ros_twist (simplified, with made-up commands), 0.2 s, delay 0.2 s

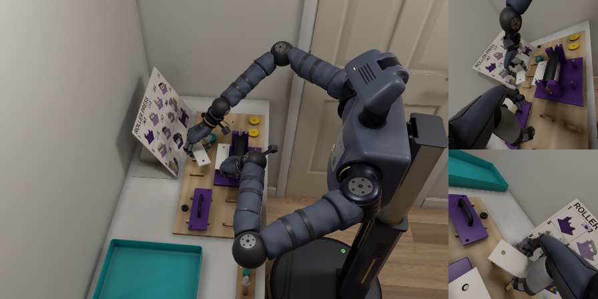R 626 -137 917, 0 -1 -100, 84 54 0, 46, tips 15 15 124, 23 76 125, 7 76 125, -10 41 58, -21 41 53. L 447 25 987, 1 0 -100, -78 62 -1, 46, tips 15 -16 124, 24 -77 125, 6 -77 125, -10 -40 66, -21 -40 59. Base. Camera 293 947 2147, 14 -67 -73, -98 -20 0

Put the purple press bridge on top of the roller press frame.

right_twist: {linear: {x: -0.083, y: -0.015, z: 0.086}, angular: {x: 0.03, y: 0.01, z: 1.28}}
right_gripper: {position: 0.031}
right_thumb: {thumb_x: 0.000, thumb_y: 0.000, thumb_z: 0.000}
right_index: {index_x: 0.000, index_y: 0.000, index_z: 0.000}
right_middle: {middle_x: 0.000, middle_y: 0.000, middle_z: 0.000}
right_ring: {ring_x: -0.005, ring_y: 0.004, ring_z: -0.003}
right_little: {little_x: 0.000, little_y: 0.000, little_z: 0.000}
left_twist: {linear: {x: 0.000, y: 0.000, z: 0.000}, angular: {x: 0.00, y: 0.00, z: 0.00}}
left_gripper: {position: 0.046}
left_thumb: {thumb_x: 0.000, thumb_y: 0.000, thumb_z: 0.000}
left_index: {index_x: 0.000, index_y: 0.000, index_z: 0.000}
left_middle: {middle_x: 0.000, middle_y: 0.000, middle_z: 0.000}
left_ring: {ring_x: 0.000, ring_y: 0.000, ring_z: 0.000}
left_little: {little_x: 0.000, little_y: 0.000, little_z: 0.000}
cmd_vel: {linear: {x: 0.000, y: 0.000}, angular: {z: 0.00}}
